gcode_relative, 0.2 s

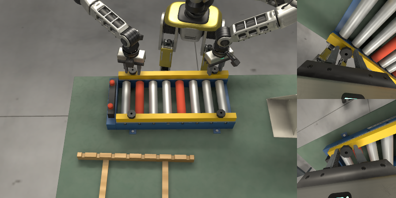R 403 -225 116, 0 0 -100, 0 100 0, 44. L 337 129 116, 0 0 -100, 58 -81 0, 44. Base. Camera 1223 9 1204, -53 -11 -84, -18 98 -1

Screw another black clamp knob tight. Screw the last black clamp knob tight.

T1 G91 G1 X0.0 Y0.0 Z0.0 A0.0 B0.0 C24.1 S45.0
T2 G91 G1 X0.0 Y0.0 Z0.0 A0.0 B0.0 C23.5 S44.4
